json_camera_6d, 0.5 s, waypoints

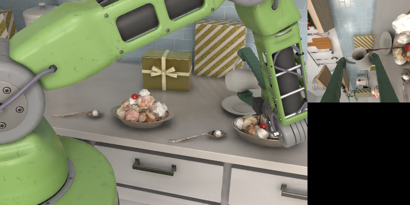R 277 -85 1063, -11 -43 90, 10 89 44, 115. Camera 644, -3 -88 -48
{"arm": {"position": [0.277, -0.085, 1.063], "rotation": [0.989, -0.140, 0.053, 0.102, 0.891, 0.443], "gripper": 0.115}}

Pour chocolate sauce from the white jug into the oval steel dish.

{"arm": {"position": [0.281, -0.086, 1.062], "rotation": [0.990, -0.123, 0.062, 0.081, 0.885, 0.458], "gripper": 0.104}}
